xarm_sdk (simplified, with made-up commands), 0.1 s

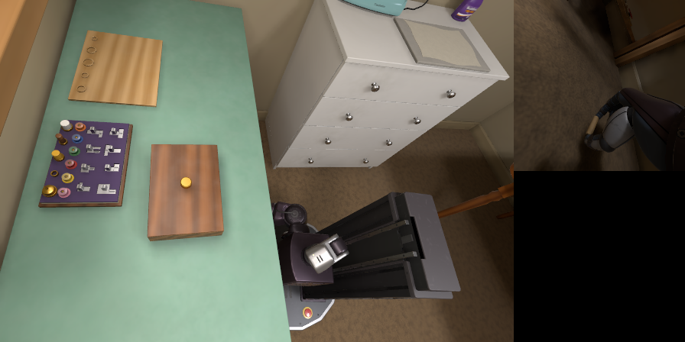R 512 17 47, 30 -18 -94, 57 82 2, 20, tips 12 15 104, 12 58 106, 6 37 57, -8 35 51, -18 34 46. Base. Camera 452 148 1490, -19 -45 -87, -97 -2 23
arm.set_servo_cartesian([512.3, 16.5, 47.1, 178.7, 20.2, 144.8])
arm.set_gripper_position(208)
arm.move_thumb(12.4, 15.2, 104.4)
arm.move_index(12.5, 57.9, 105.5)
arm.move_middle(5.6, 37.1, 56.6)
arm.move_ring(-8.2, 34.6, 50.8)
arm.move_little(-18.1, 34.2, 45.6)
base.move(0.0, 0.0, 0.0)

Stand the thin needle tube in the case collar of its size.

arm.set_servo_cartesian([512.3, 15.3, 52.3, 178.8, 20.2, 144.8])
arm.set_gripper_position(50)
arm.move_thumb(12.6, 21.1, 103.6)
arm.move_index(13.6, 52.1, 104.6)
arm.move_middle(5.5, 37.1, 56.5)
arm.move_little(-18.0, 34.2, 45.5)
base.move(0.1, 0.1, 0.0)
